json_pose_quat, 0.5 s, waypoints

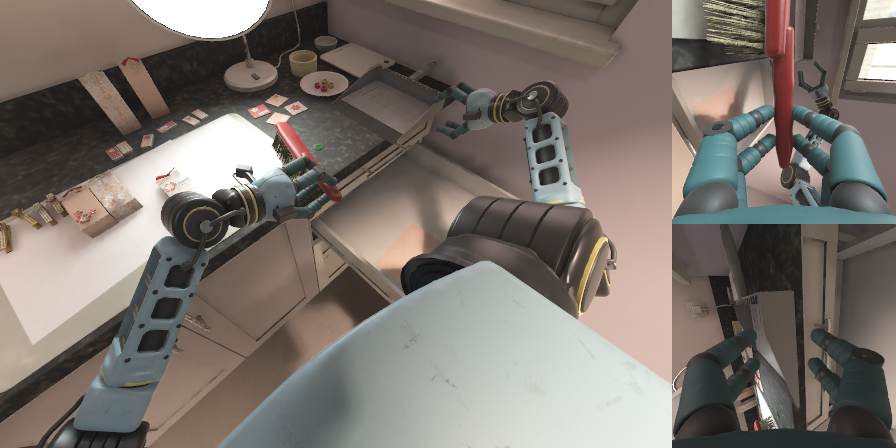R 357 -687 952, 85 -13 -50, -50 7 -86, 55, tips 19 -36 131, 19 36 131, -19 36 131, -19 -36 131. L 360 -264 991, -7 -94 -34, -3 -34 94, 15, tips 18 14 130, 19 -17 131, -19 -16 130, -19 16 130. Camera 104 -53 1340, 41 -39 -82, -69 -72 0
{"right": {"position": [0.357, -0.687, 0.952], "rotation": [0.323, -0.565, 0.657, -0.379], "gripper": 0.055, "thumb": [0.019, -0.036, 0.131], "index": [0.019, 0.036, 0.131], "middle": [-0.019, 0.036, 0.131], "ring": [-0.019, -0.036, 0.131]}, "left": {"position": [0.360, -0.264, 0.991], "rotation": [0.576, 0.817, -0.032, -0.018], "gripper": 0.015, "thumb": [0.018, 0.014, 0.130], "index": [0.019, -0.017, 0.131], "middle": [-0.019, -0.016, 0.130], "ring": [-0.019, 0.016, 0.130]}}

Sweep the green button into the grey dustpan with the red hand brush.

{"right": {"position": [0.378, -0.691, 0.940], "gripper": 0.056, "index": [0.019, 0.037, 0.131]}, "left": {"position": [0.360, -0.264, 0.992], "rotation": [0.577, 0.816, -0.035, -0.014], "gripper": 0.000, "thumb": [0.018, -0.009, 0.118], "index": [0.019, 0.023, 0.104], "middle": [-0.019, 0.022, 0.105], "ring": [-0.019, -0.021, 0.106]}}
